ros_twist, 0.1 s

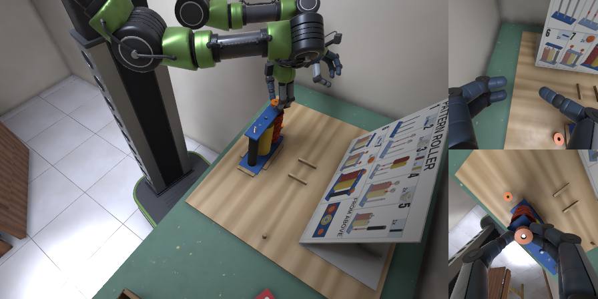R 403 204 186, 1 0 -100, 93 -36 1, 25, tips 0 -22 145, 12 19 146, -12 20 147. L 457 418 171, 68 18 -71, 25 -97 0, 46, tips 0 32 129, 12 -31 131, -12 -31 131. Base. Camera 737 -283 687, -48 40 -78, 67 74 -4

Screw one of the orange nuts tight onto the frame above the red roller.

right_twist: {linear: {x: 0.000, y: 0.000, z: 0.000}, angular: {x: 0.01, y: 0.02, z: 0.03}}
right_gripper: {position: 0.000}
right_thumb: {thumb_x: 0.000, thumb_y: 0.112, thumb_z: -0.050}
right_index: {index_x: 0.000, index_y: -0.083, index_z: -0.037}
right_middle: {middle_x: 0.000, middle_y: -0.084, middle_z: -0.035}
left_twist: {linear: {x: 0.000, y: 0.000, z: 0.000}, angular: {x: 0.00, y: 0.00, z: 0.00}}
left_gripper: {position: 0.046}
left_thumb: {thumb_x: 0.000, thumb_y: 0.000, thumb_z: 0.000}
left_index: {index_x: 0.000, index_y: 0.000, index_z: 0.000}
left_middle: {middle_x: 0.000, middle_y: 0.000, middle_z: 0.000}
cmd_vel: {linear: {x: 0.000, y: 0.000}, angular: {z: 0.00}}
